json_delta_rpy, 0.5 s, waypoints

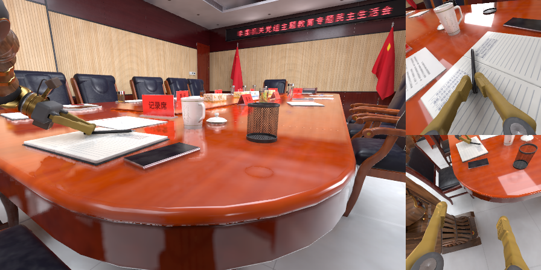R 359 -91 219, 5 73 -68, 85 -39 -35, 100. L 460 631 30, 65 -57 -50, -66 -75 1, 8. Camera 164 51 141, 82 53 -23, 54 -84 -1

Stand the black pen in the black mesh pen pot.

{"right": {"position": {"x": 0.3, "y": 0.4, "z": 0.1}, "rotation": {"roll": 0.0, "pitch": -0.1, "yaw": 0.0}}, "left": {"position": {"x": 37.1, "y": -37.1, "z": 70.5}, "rotation": {"roll": -21.2, "pitch": 7.2, "yaw": 9.2}, "grip": 0.00}}
